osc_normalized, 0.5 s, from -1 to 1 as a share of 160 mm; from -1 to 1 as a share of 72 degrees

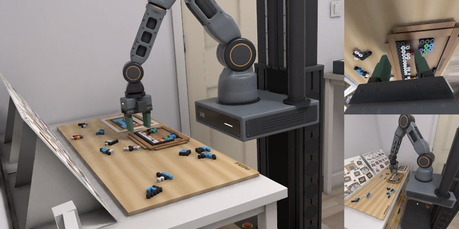R 406 -99 837, 1 1 -100, -100 -10 -1, 54. Base. Camera 832 1145 1208, -40 -88 -25, -90 43 -8

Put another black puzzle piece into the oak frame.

[0.596, -0.437, 0.020, -0.007, -0.001, 0.393, 0.11, 0.000, 0.000, 0.000]
